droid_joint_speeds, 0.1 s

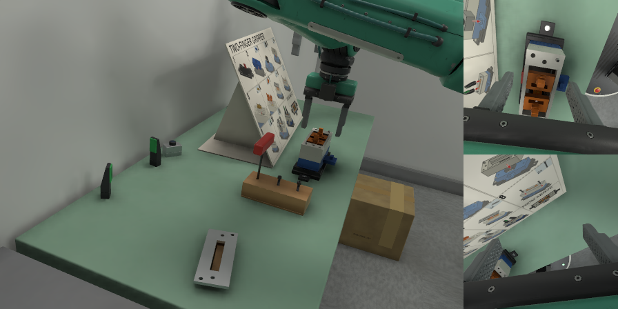R joints 95 27 -83 83 -86 100 -124, 658 -126 1029, -1 0 -100, 0 -100 0, 110. L joints 103 27 -109 117 94 -73 18, 466 62 895, 0 1 -100, -94 -34 -1, 72. Torso joints 578. Camera 27 927 1217, 58 -71 -41, -74 -67 12

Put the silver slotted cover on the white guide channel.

[0.00, 0.00, 0.00, 0.00, 0.00, 0.00, 0.01, 0.00, 0.20, 0.31, 0.13, 0.22, 0.20, -0.17, -0.11, 0.34, 0.000]
